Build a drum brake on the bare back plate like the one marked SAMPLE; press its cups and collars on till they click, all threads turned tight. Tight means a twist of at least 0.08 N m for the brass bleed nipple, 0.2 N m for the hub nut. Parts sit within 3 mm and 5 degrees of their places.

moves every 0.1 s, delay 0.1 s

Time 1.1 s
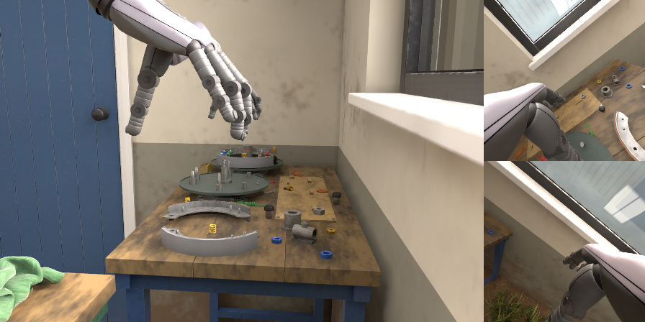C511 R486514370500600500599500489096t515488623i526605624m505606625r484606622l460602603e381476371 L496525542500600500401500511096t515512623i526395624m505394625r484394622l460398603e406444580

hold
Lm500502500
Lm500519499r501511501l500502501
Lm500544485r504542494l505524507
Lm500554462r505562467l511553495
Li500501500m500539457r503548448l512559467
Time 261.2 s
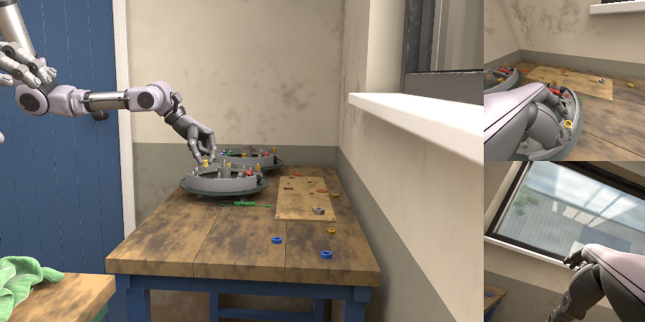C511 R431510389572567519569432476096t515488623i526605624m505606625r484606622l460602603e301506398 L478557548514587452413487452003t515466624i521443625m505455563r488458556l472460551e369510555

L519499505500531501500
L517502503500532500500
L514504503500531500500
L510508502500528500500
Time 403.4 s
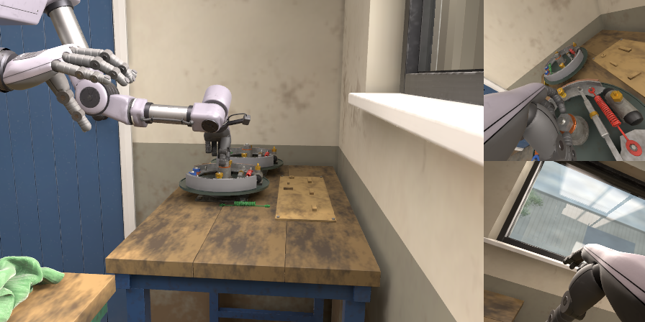C511 R448510424572567518569432475096t515488623i526605624m505606625r484606622l460602603e318506435 L487566572499600500516500401020t515478608i523429610m505456574r489460566l473462560e412512544

L499500500500495501500
hold
hold
Lt500497500i499504500
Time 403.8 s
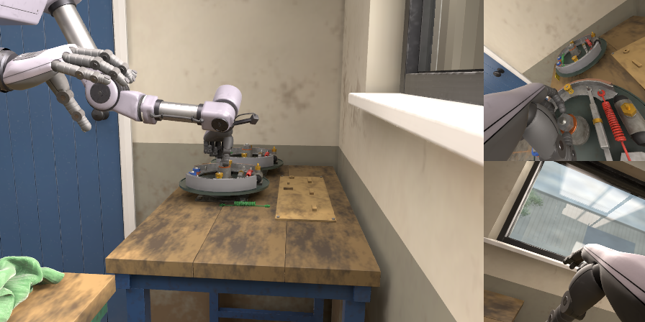C511 R448510424572567518569432475096t515488623i526605624m505606625r484606622l460602603e317506435 L487566572498600500525500403020t515478608i523429610m505456574r489460566l473462560e413511544

Lt500495500i499505500
L501501500i499505500
hold
Lt500502501i500501500
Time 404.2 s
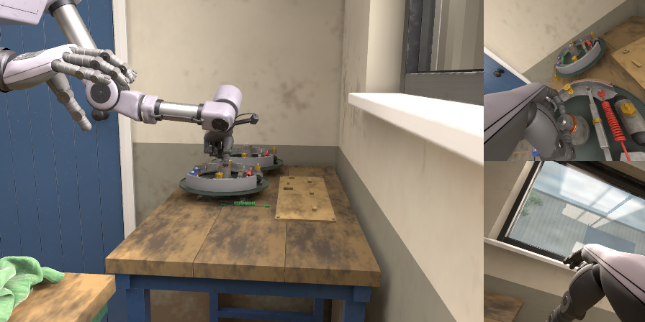C511 R448510424572567518569432475096t515488623i526605624m505606625r484606622l460602603e318506434 L487566572498600500525500403015t515474608i523433610m505456574r489460566l473462560e413511544

L500500499t501496498i499508496m500500498r500500499l500500499
Lt502488495i499514492m500500497r500500497l500500497
Lt502483493i498518490m500500497
Lm500500497r500500497l500500498
Lt503482493i499519490m500500497r500500497l500500498
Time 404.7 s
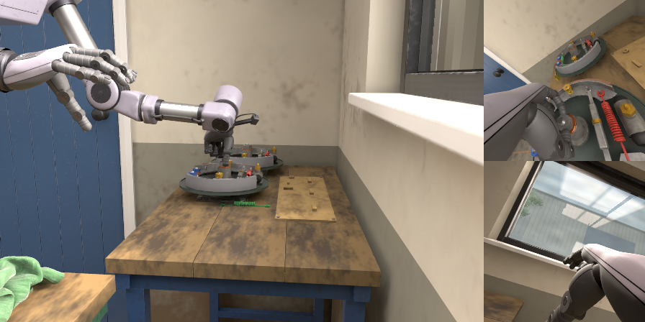C511 R448510424572567518569432475096t515488623i526605624m505606625r484606622l460602603e318506434 L488566572498600500525500403012t514473608i523435609m505456571r489460563l473462557e414511544

Lm500500497l500500498
Lm500500497r500500497l500500498
L499500499500507500500t505482492m500500497l500499498
L500500499500518500500m500500497r500499497l500499498
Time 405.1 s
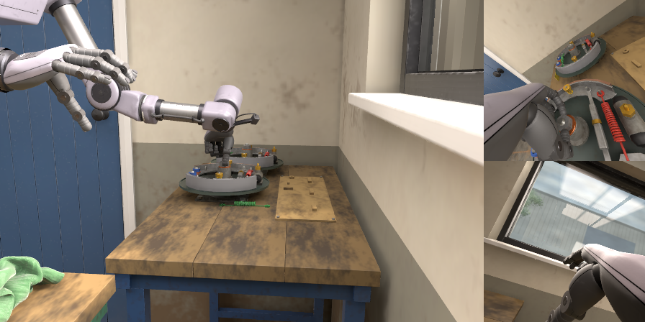C511 R448510424572567518569432475096t515488623i526605624m505606625r484606622l460602603e318506434 L488566572498600500522500402012t513473608i522436609m505456567r489460559l473462554e413512544

L500500499500525500500
L500500500500528500500m500499497r500499498l500499498
L500500500500528499500
L501500500500529499500
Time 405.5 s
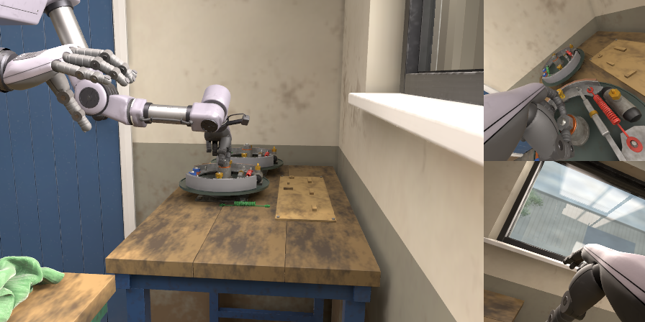C511 R448510424572567518569432475096t515488623i526605624m505606625r484606622l460602603e318506434 L487566573498600500485500401013t516473609i523435610m505455563r488459556l472461552e403516545

L501500500500524500500r500498499l500499499
L501500499500517500500
L500501500500512500500
L500501500500510499500
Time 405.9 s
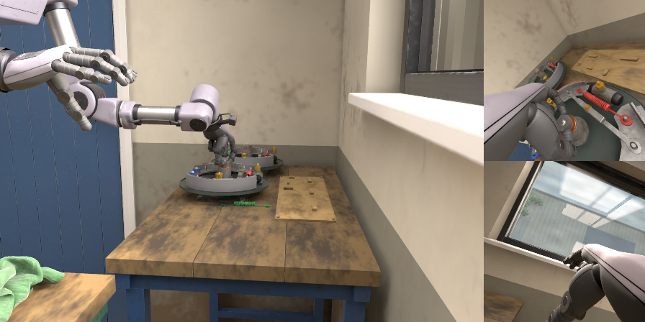C511 R448510424572567518569432475096t515488623i526605624m505606625r484606622l460602603e318506434 L488566572498600501462500408013t517473609i522435610m505455563r488457555l472460551e398517546

L498500501501509500500
L498500502501509500500
L498500502500514500500
L498500502500521500500
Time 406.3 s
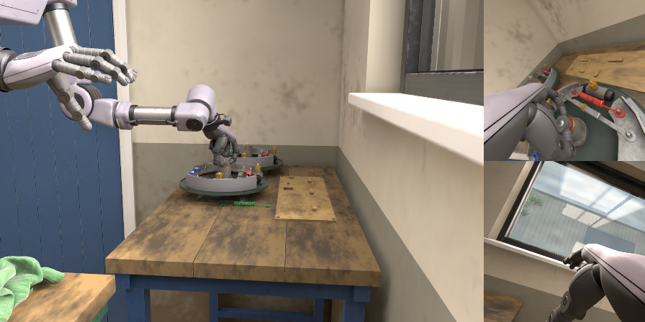C511 R448510424572567518569432475096t515488623i526605624m505606625r484606622l460602603e318506434 L489566572499600501449501414012t516473609i522437610m505455563r488457555l472460551e395518547

L498501503500526500500
L498501503500528500500
L499501503500528500500
L499500503500527500500
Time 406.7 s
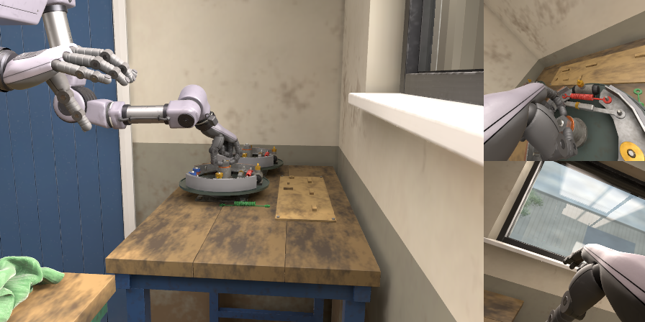C511 R448510424572567518569432475096t515488623i526605624m505606625r484606622l460602603e318506434 L489566572499600502421500438012t519473608i522437609m505455563r488457555l472460551e389519552

L499500502500523500500t498481491i499517490
L499500502500517500500
L499500502500512500500
L499500503500511500500
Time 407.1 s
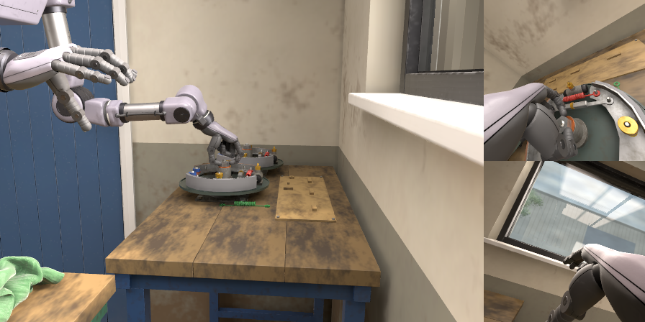C511 R448510424572567518569432475096t515488623i526605624m505606625r484606622l460602603e318506434 L489566572500600502407501464012t519473609i522437610m505455563r488457555l472460551e385519559

L499501503500510500500
L499500505500510500500
L500500507500514501500t500482492i499514492
L500500507501521501500
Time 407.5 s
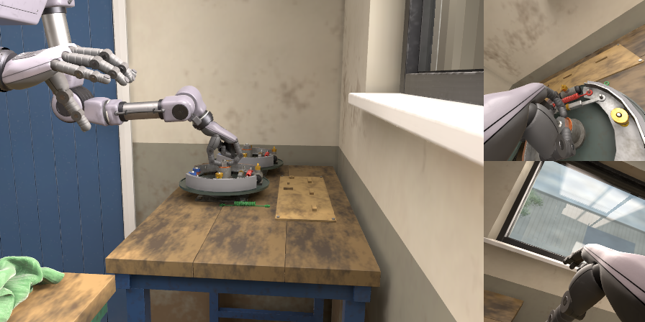C511 R448510424572567518569432476096t515488623i526605624m505606625r484606622l460602603e317506434 L489566571500600501402500479009t517472608i522440608m505455563r488457555l472460551e384519562

L501499507501526500500
L501499508501528500500
L501499508500524500500t499483492i499514491
L502499508500517500500
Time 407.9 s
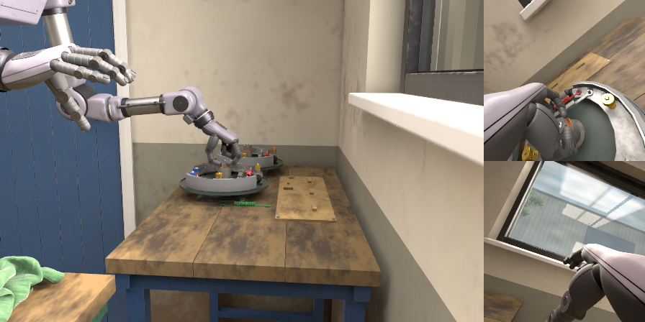C511 R448510424572567518569432476096t515488623i526605624m505606625r484606622l460602603e317506434 L488566570501600501401500515008t521471608i522441608m505455563r488457555l472460551e384518572

L502499508500512500500
L502499508501510500500
L502499508501510500500
L502499508501510500500
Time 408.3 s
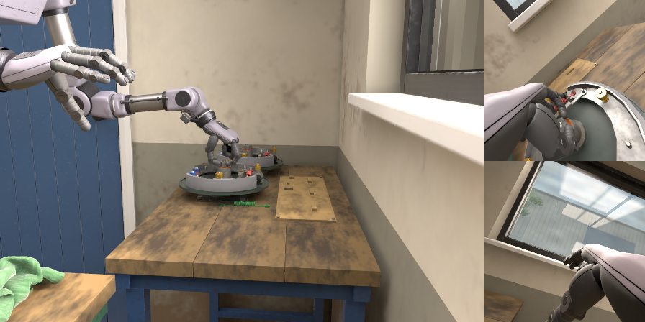C511 R448510424572567518569432476096t515488623i526605624m505606625r484606622l460602603e318506434 L488566570501600501404501530008t522471608i522441608m505455563r488457555l472460551e385517576

L502499508501510500500
L503499508500510500500
L503499508500510500500
L504499509501509500500
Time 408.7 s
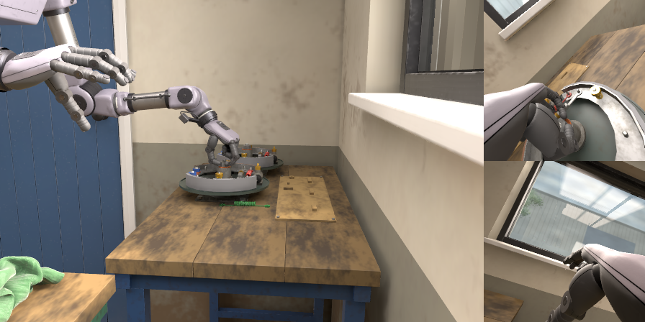C511 R447510424572567518569432476096t515488623i526605624m505606625r484606622l460602603e317506434 L488566570501600500409501542003t521468607i522444606m505455563r488457555l472460551e386515579

L506497510501509500500t498482493i499514493
L506497510501510500500
L507497510501514499500
L507497510501521499500t497483492i499514492
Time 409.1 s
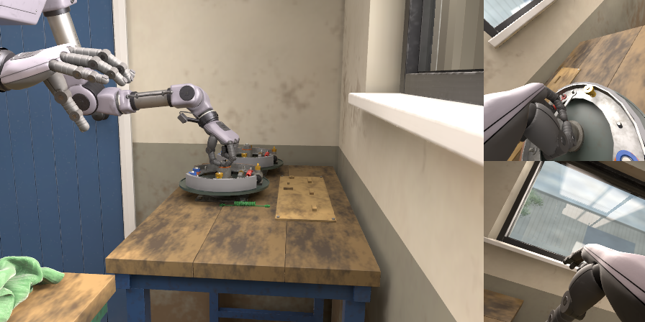C511 R447510423572567518569432476096t515488623i526605624m505606625r484606622l460602603e317506434 L487567569501600501417501556000t522463607i521447606m505455563r488457555l472460551e388514581

L507497510501526500500
L508497511501528500500i499514492
L508497511501528500500t496486492i499515491
L508497511501528500500
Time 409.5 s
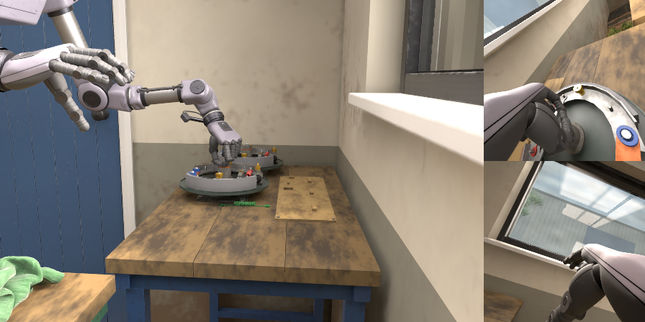C511 R447510424572567518569432476096t515488623i526605624m505606625r484606622l460602603e318506434 L487567569502600500440501580000t523459606i521448607m505455563r488457555l472460551e394512585

L508497511501528500500
L509497510501529500500t496486491i499516490
L505497503500493500500
Lt495486491i498517489
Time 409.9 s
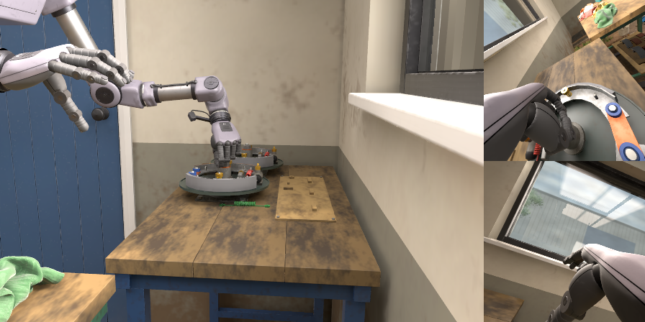C511 R447510424572567518569432476096t515488623i526605624m505606625r484606622l460602603e317506435 L486567569502600501463500593000t524458607i521449608m505455563r488457555l472460551e400510585

Lt495485490
Li499517488
hold
L502499501500500500500
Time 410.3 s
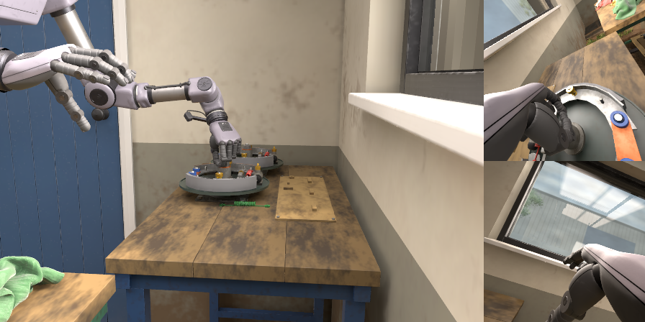C511 R447510424572567518569432475096t515488623i526605624m505606625r484606622l460602603e318506435 L486567569502600500455501589000t523459607i521450608m505455563r488457555l472460551e398511585

hold
Lt496483489
hold
L501499500500500500500
hold
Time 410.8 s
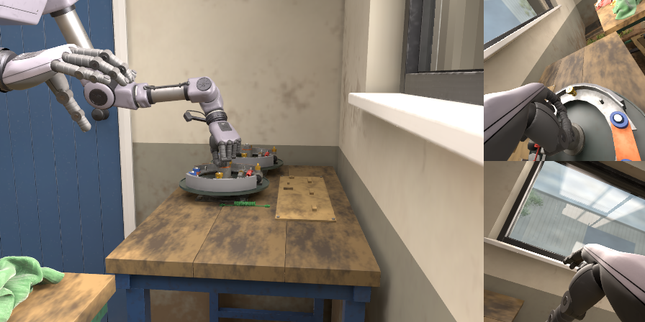C511 R448510424572567518569432475096t515488623i526605624m505606625r484606622l460602603e318506434 L486567569502600500455501589000t523459608i521450608m505455563r488457555l472460551e397511585

Lt497484489
L502500501i499515488
L501500500500500500500t497485489
Li499514488
Lt497486489i499513488
